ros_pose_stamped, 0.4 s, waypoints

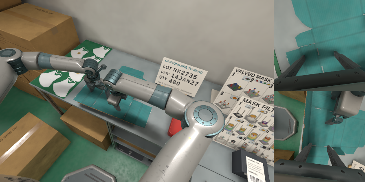R 584 -34 101, 19 1 -98, 98 4 19, 68. L 628 155 15, 6 0 -100, -5 -100 0, 128. Base. Camera 244 -236 750, 57 19 -80, 41 -91 7
right_pose: {position: {x: 0.5840, y: -0.0342, z: 0.1008}, orientation: {x: 0.688, y: 0.720, z: 0.069, w: 0.065}}
right_gripper: {position: 0.0678}
left_pose: {position: {x: 0.6281, y: 0.1551, z: 0.0154}, orientation: {x: 0.999, y: -0.023, z: 0.028, w: 0.001}}
left_gripper: {position: 0.1280}
base: {forward: 0.0000, left: 0.0000, turn_left: 0.000}

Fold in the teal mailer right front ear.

right_pose: {position: {x: 0.5371, y: -0.0776, z: 0.1012}, orientation: {x: 0.730, y: 0.679, z: 0.072, w: 0.023}}
right_gripper: {position: 0.0498}
left_pose: {position: {x: 0.6264, y: 0.1556, z: 0.0071}, orientation: {x: 0.999, y: -0.028, z: 0.025, w: 0.003}}
base: {forward: 0.0000, left: 0.0000, turn_left: -0.001}
